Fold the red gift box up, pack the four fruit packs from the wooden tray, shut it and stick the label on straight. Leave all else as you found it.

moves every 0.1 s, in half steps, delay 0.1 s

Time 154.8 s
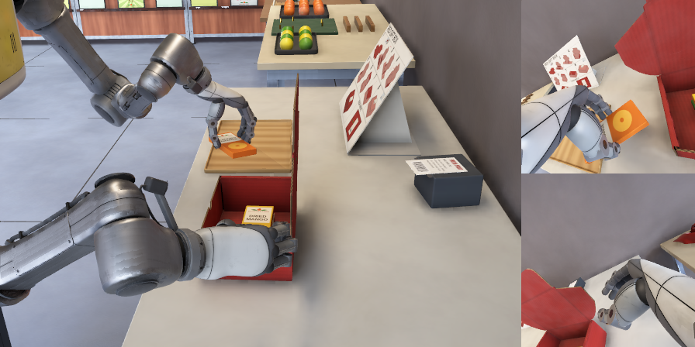C525 R495612435524537590597501474026t515530634i525571635m506572635r489573631e380624425 L479625549500600501408501461054t513482634i525413635m507412636r489414631e406614600

L522498393498530500500e549494447
L524500393498530500500e551490447
L526500392498530500500e551488447
L526498392498530500500e549486445
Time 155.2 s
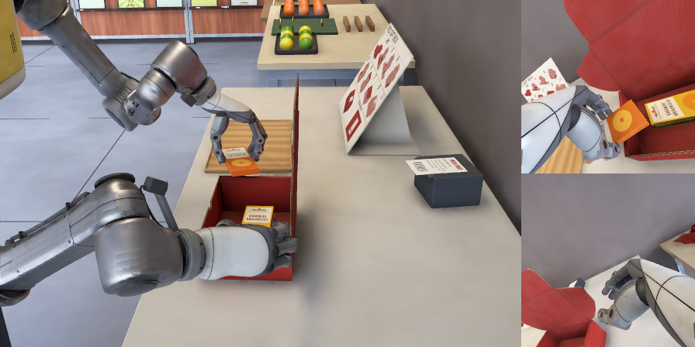C525 R495612435524537590597501474026t515530634i525571635m506572635r489573631e380624425 L484625527500600501402500482054t513482634i525413635m507412636r489414631e417613589

L528498392498530498500e547482443
L529498394498530498500e545480444
L525510405498528500500e535484450
L518530425498522500500m499505498e520492465
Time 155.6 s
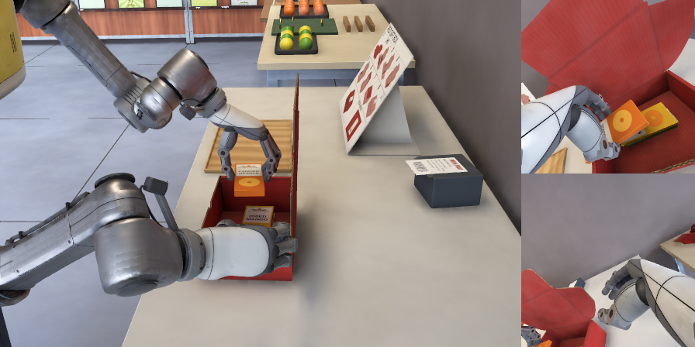C525 R495612435524537590597501474026t515530634i525571635m506572635r489573631e380624425 L489625508500600501400500500054t513482634i525413635m507412636r489414631e426609578

L511534451498514498500
L505520480
hold
hold
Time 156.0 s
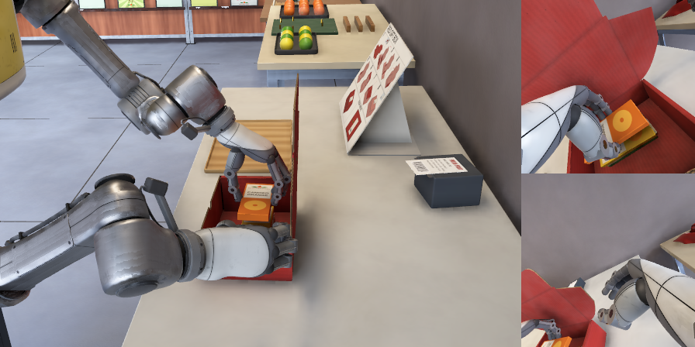C525 R495612435524537590597501474026t515530634i525571635m506572635r489573631e380624425 L491630499500600501400500508054t513482634i525413635m506412635r489414631e427609575

hold
L498498502
hold
L496498504
hold
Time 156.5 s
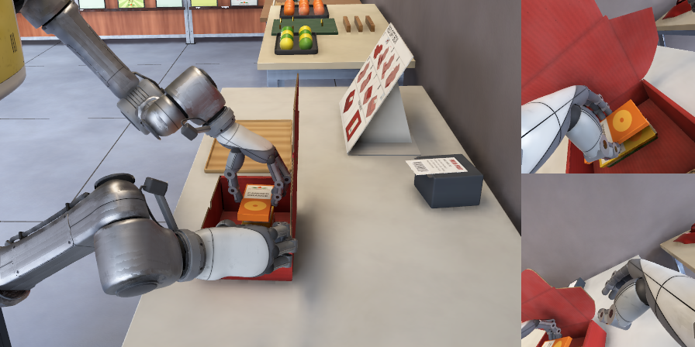C525 R495612435524537590597501474026t515530634i525571635m506572635r489573631e380624425 L491630499500600500400500508054t513482634i525413635m506412635r489414631e426609575

hold
hold
L498532502
L498564502
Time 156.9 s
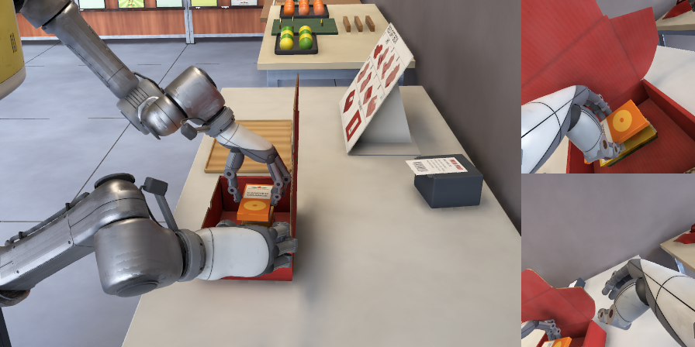C525 R495612435524537590597501474026t515530634i525571635m506572635r489573631e380624425 L491632499500600500400500508054t513482634i525413635m506412635r489414631e425610575

L498562502
L498536502t501491499i499505499m500504499
L496516502t500497500i500502500m500501500
Lt500499500i500499500m500499500r500501500
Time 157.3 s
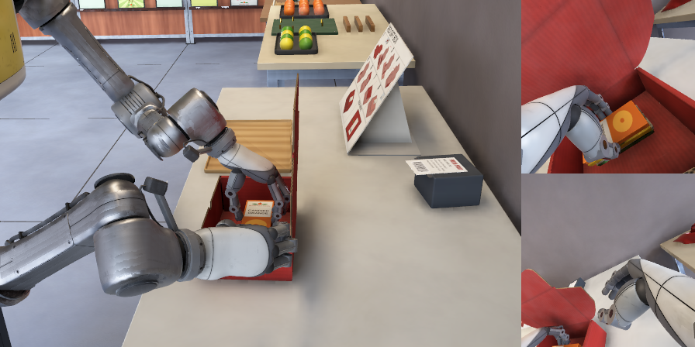C525 R495611435524537590597500474026t515530634i525571635m506572635r489573631e380624425 L491641499501600500400501508054t513483634i525413635m506413634r489413631e422612576

Lt500501500r500501500
Li500499500m500499500r500499500
L498502502i500499500m500498500
Lt500502500i500496500m500496500r500497500
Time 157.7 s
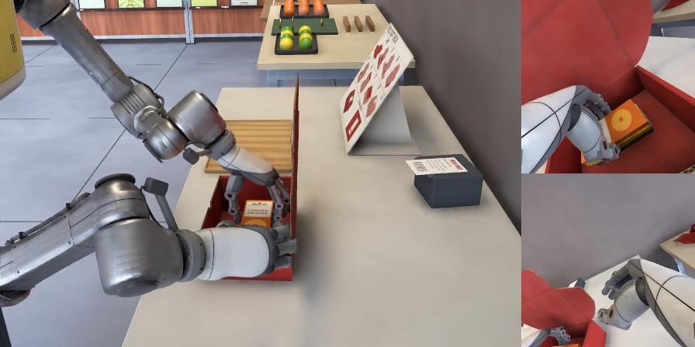C525 R495612435524537590597501474026t515530634i525571635m506572635r489573631e380624425 L491642499500600500400500508057t513485634i525411635m506411634r489412631e422612576

L498498502t499507500i500495500m500495500r500494500
Lm500497501r500495500
Li500499500
Lt500501500m500501501
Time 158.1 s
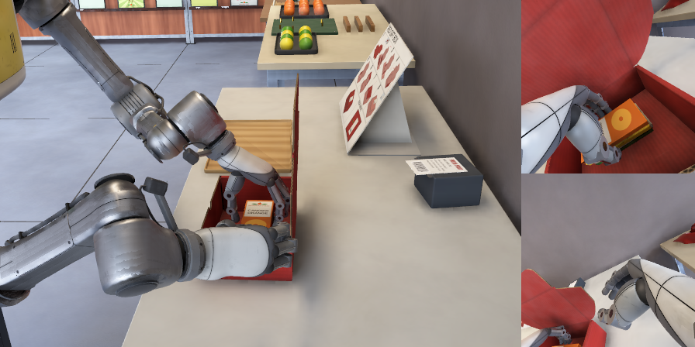C525 R495612435524537590597501474026t515530634i525571635m506572635r489573631e380624425 L491642499500600500400500508068t512491634i525407635m506407636r488406631e422612576

Lm500501500
L498496502r500501500
hold
L498494500
L498482500
L498464502t500498500i500502500m500502500r500501500e516488503
